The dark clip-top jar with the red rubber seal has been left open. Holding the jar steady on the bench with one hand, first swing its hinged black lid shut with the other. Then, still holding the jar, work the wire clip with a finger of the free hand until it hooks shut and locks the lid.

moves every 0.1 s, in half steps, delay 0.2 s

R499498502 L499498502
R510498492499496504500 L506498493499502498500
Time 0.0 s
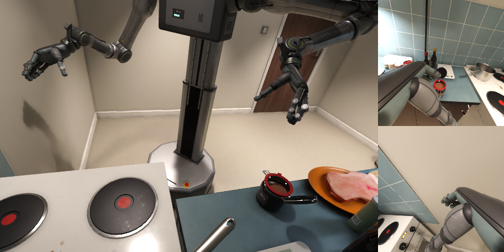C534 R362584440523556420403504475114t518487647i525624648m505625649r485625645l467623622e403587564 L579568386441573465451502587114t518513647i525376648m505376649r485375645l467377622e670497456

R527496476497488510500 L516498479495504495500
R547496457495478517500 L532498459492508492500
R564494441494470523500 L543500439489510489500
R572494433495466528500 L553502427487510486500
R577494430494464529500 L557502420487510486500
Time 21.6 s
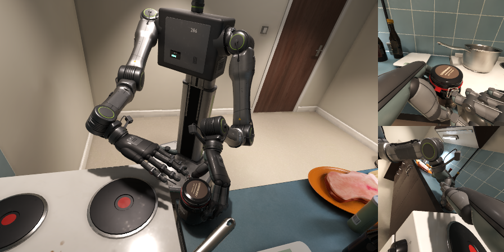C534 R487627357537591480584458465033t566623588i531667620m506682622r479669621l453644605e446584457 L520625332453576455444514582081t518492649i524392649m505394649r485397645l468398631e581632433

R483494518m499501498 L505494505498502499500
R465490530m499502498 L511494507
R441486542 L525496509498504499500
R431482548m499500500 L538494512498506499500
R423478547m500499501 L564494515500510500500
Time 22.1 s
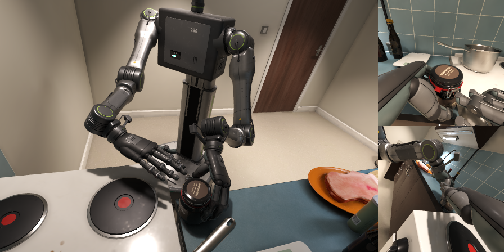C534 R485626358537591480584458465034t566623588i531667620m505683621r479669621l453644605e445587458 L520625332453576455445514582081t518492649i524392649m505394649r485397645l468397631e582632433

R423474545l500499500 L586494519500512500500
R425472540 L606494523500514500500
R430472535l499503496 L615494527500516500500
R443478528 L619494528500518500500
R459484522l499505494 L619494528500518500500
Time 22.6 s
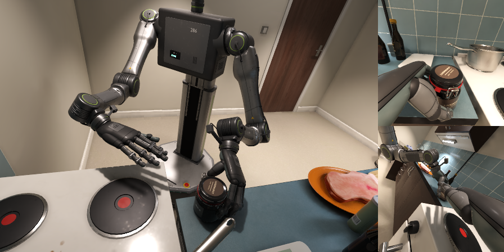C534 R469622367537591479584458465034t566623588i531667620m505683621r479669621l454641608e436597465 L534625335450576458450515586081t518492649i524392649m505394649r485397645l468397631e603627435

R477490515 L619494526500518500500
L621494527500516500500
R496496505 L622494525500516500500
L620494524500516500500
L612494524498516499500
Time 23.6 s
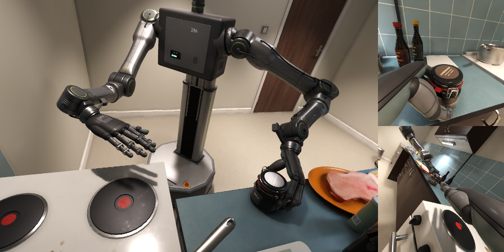C534 R461619371537591480584458465034t566623588i531667620m505683621r479669621l453643605e430598467 L582625345441576471473515595081t518492649i525392649m505394649r485397645l468397631e662573449

hold
hold
Rl500503496
hold
R499498502
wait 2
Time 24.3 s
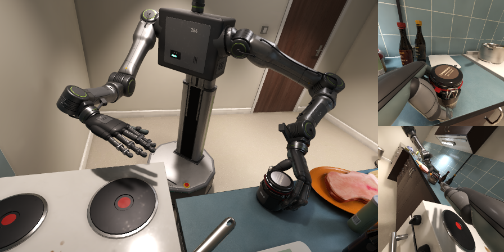C534 R461619371537591480584458465034t566623588i531667620m505683621r479669621l453644605e431598467 L585625346441576473474514596081t517492648i525392649m505394649r485397645l468397631e664567450

R499496502
Lt503483499m500503500
hold
R499498504
L501494504t501492500i500506500m500501500l500499500
Lt499500500i500501500m500500499l500499500
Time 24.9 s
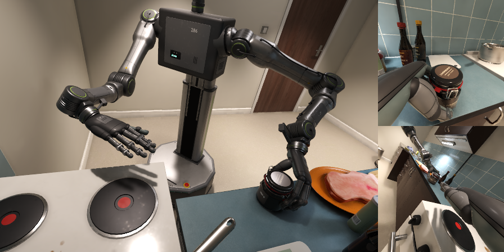C534 R461619370537591480584458465034t566623588i531667620m505683621r479669621l453644605e430598467 L585625346441576473474514596081t518492648i525392649m505394649r485397645l468397631e664568450

Li500499500m500499500r500499500
Lt500501500
Li500499500m500499500r500498500l500498500
Lt500501500i500499500m500498500r500498500
Lt500505500i500495500m500495500r500494500l500494498
Lt500507500i500494500m500494500r500491500l500492497
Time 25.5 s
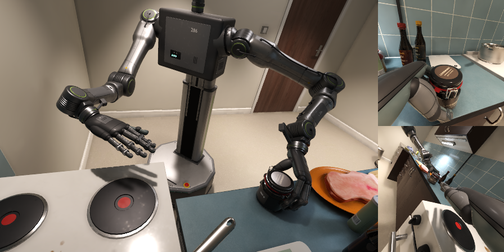C534 R461619370537591480584458465034t566623588i531667620m505683621r479669621l453644605e430598467 L585625346441576473474515596085t517494648i525390649m505393649r485396645l468396631e664567450

Li500497500l500493497
Li500501500r500496500l499495498
L505494505t501503500i500499501m500497501r500496500l499496498
L513488506t501506500i500495500m500494501r500493500l500495498
L526480509498498499500t500507500i500494500m500493500r500493500l500495498
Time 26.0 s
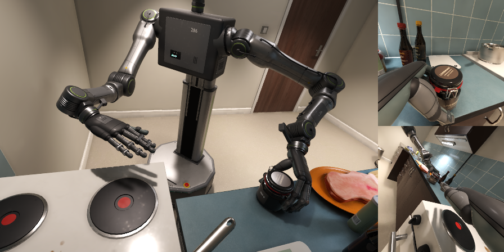C534 R461619370537591480584458465034t566623588i531667620m505683621r479669621l453644605e430598467 L585625346441576472474515596098t517501648i525385649m505387648r485387645l467387627e664567450

L543470516497496497500l500496498
L558466524494492492500i500499500m500498500l500498499
L562466529493488488500
L561470533490486485500
L560474537488482482500
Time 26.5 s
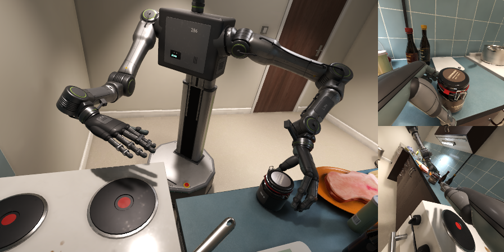C534 R461619370537591480584458465034t566623588i531667620m505683621r479669621l453644605e430598467 L592622347443577470472517595112t517509648i525379649m505379649r485379645l467382625e666554449

L561480542487478480500
L554484539487478480500
L543488532488482482500
L527492522491488487500
hold
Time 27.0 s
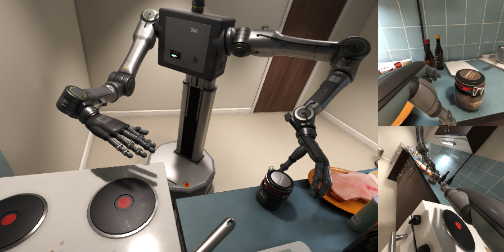C534 R461619370537591480584458465034t566623588i531667620m505683621r479669621l453644605e430598467 L606617354459580456463529588112t517509648i525379649m505379649r485379645l467380624e665529446

hold
hold
hold
hold
hold
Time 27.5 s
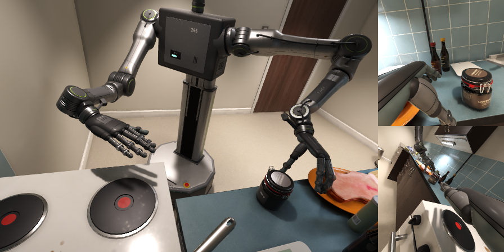C534 R461619370537591480584458465034t566623588i531667620m505683621r479669621l453644605e430598467 L609617356466580451460534585112t517509648i525379649m505379649r485379645l467380624e665528447

hold
hold
hold
hold
hold
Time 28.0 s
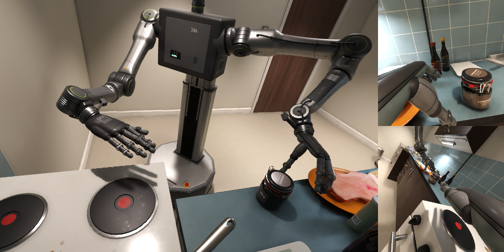C534 R461619370537591480584458465034t566623588i531667620m505683621r479669621l453644605e430598467 L609617356466580452460534585112t517509648i525379649m505379649r485379645l467380624e665528447

hold
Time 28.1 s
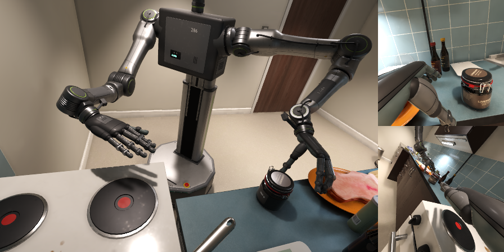C534 R461619370537591480584458465034t566623588i531667620m505683621r479669621l453644605e430598467 L609617356466580452460534585112t517509648i525379649m505379649r485379645l467380624e665528447

hold
hold
hold
hold
hold
hold
hold
hold
hold
hold
hold
hold
hold
hold
hold
Rl500499501
Rl499502497
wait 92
Rl500499501
hold
Rl500503496
hold
hold
hold
Rl499503496
done
